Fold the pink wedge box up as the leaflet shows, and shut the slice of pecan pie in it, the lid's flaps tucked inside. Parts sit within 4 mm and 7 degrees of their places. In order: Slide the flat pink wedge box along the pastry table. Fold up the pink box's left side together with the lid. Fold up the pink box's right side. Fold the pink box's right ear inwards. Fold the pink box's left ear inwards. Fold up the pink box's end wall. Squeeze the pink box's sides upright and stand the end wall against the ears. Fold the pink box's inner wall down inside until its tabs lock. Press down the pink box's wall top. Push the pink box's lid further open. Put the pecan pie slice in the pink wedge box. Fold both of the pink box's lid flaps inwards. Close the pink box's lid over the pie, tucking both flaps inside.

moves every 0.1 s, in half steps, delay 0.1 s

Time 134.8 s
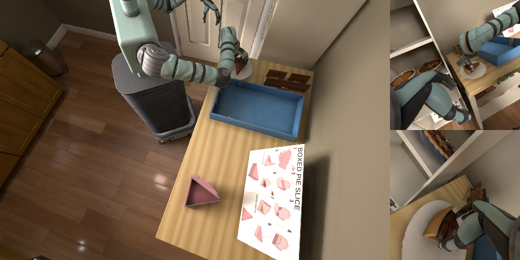C570 R555733441496599487596500471037t513505605i513572606m505538553e519684380 L512702491488590459404500529061t512497604i518424605m504424605e443708541

hold
hold
Rt500505500
R498492499
R498482499
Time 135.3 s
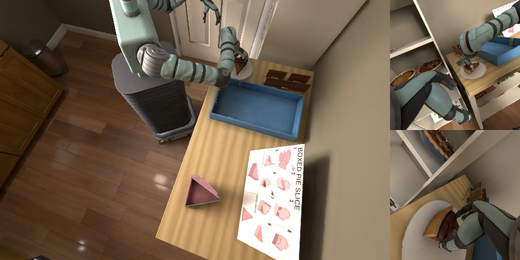C570 R555733441496599487596500471036t512506605i513572606m505538553e519684380 L512702491488590459404500529061t512497604i518424605m504424605e443708541

R497468498
R497456498
R498454499t501505500
R498472499
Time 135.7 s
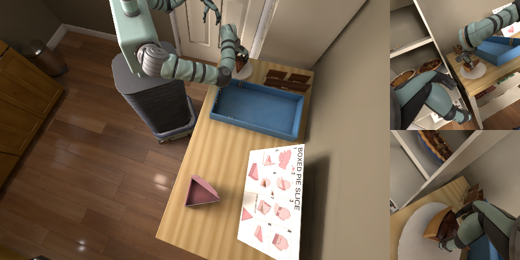C570 R555726441496599487596500471036t512506605i513571606m505538553e520680379 L512702491488590459404500529061t512497604i518424605m504424605e443708541

R498490499
hold
hold
R492484494500484500500
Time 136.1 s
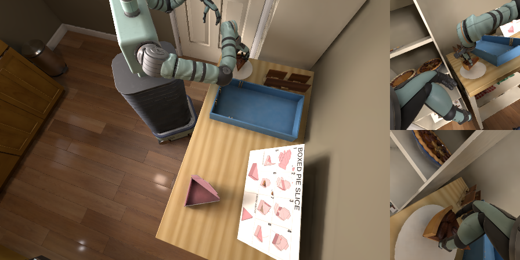C570 R555725441496599487596500471036t513506605i513571606m505538553e521679379 L512702491488590459404500529061t512497604i518424605m504424605e443708541

R487470490500468500500
R487466488500464500500
R487468488500464500500
R487468488500464500500t500505500
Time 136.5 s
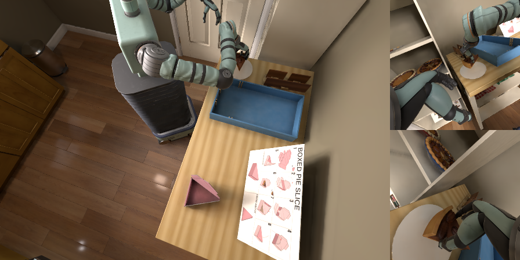C570 R554720439498599486599500489036t513506605i513571606m505538553e520678373 L512702491488590459404500529061t512497604i518424605m504424605e443708541

R488468489500464500500
R488468489500464500500
R487468488500464500500
R487468488500464500500
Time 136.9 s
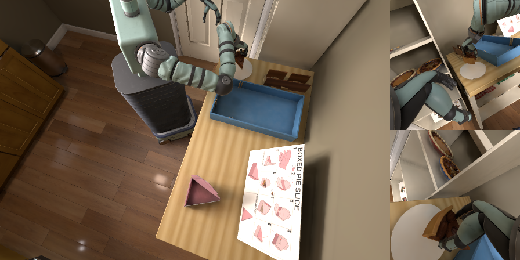C570 R551714437502599486599500517036t513506605i513571606m505538553e520676364 L512702491488590459404500529061t512497604i518424605m504424605e443708541

R488468489500464500500
R488468489499464502500i500494500
R486466489500464503500
R486466489502464501500
